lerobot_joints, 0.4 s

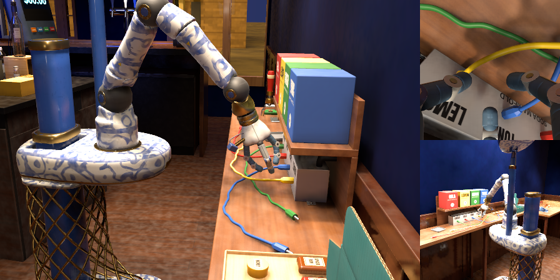R joints 33 30 22 111 4 20 -126, 577 -85 77, 40 11 -91, -28 96 -1, 42, tips 0 -30 146, 25 14 147, -25 14 146. Torso joints 546. Base. Camera 623 -1240 503, -18 94 -29, 98 20 1
{"j1.pos": 33.2, "j2.pos": 30.1, "j3.pos": 22.4, "j4.pos": 110.6, "j5.pos": 3.9, "j6.pos": 19.9, "j7.pos": -125.7, "grip.pos": 30, "thumb_x.pos": 0.0, "thumb_y.pos": -30.3, "thumb_z.pos": 146.4, "index_x.pos": 24.8, "index_y.pos": 14.0, "index_z.pos": 146.7, "middle_x.pos": -24.8, "middle_y.pos": 14.5, "middle_z.pos": 146.5, "t1.pos": 545.9, "forward.pos": 0.0, "left.pos": 0.0, "turn_left.pos": 0.0}

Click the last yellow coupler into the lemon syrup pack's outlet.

{"j1.pos": 35.2, "j2.pos": 26.8, "j3.pos": 35.0, "j4.pos": 117.7, "j5.pos": 4.1, "j6.pos": 21.4, "j7.pos": -133.5, "grip.pos": 29, "thumb_x.pos": 0.0, "thumb_y.pos": -28.9, "thumb_z.pos": 146.4, "index_x.pos": 25.3, "index_y.pos": 13.8, "index_z.pos": 146.7, "middle_x.pos": -24.4, "middle_y.pos": 14.0, "middle_z.pos": 146.5, "t1.pos": 545.8, "forward.pos": 0.0, "left.pos": 0.0, "turn_left.pos": 0.0}
